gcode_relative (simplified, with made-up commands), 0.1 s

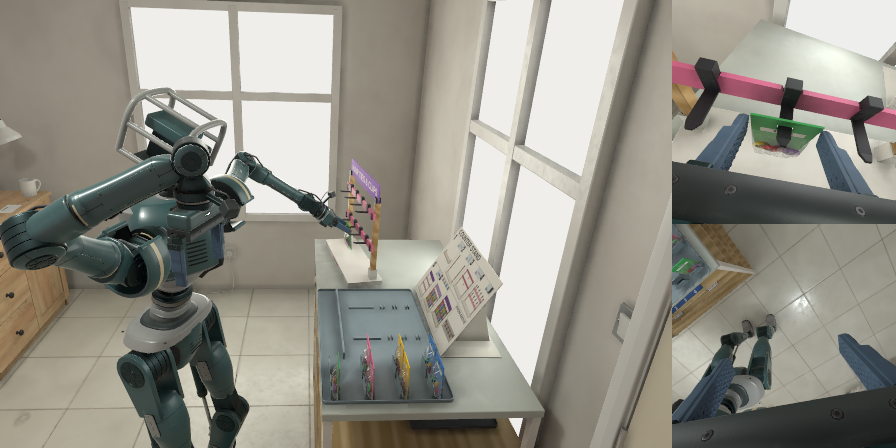R 333 -337 509, 1 0 -100, 0 -100 0, 110. L 288 760 150, 70 43 -57, 52 -85 0, 73. Base. Camera 815 -1016 933, -28 88 -38, 95 32 3

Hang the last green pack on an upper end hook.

T2 G91 G1 X-6.7 Y-4.5 Z4.4
